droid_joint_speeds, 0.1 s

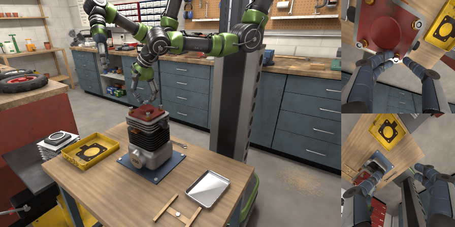R joints 22 15 107 41 -106 121, 535 -335 384, 0 0 -100, -59 -81 0, 70, tips 0 -45 145, 12 43 147, -12 43 146. L joints -36 19 79 24 -65 142, 512 -141 255, 0 0 -100, 34 -94 0, 19, tips 0 18 146, 12 -17 146, -12 -18 146. Torso joints 830. Base. Camera 1027 395 549, -70 -56 -44, -61 79 -4

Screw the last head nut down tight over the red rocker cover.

[0.00, 0.00, 0.00, 0.00, 0.00, 0.00, 0.44, 0.000, 0.000, 0.000, 0.000, 0.000, 0.000, 0.000, 0.000, 0.000, -0.13, -0.07, 0.09, -0.79, 0.22, 1.22, 0.93, 0.000, 0.000, 0.000, 0.000, 0.000, 0.000, 0.000, 0.000, 0.000, 0.000, 0.000, 0.000, 0.00]
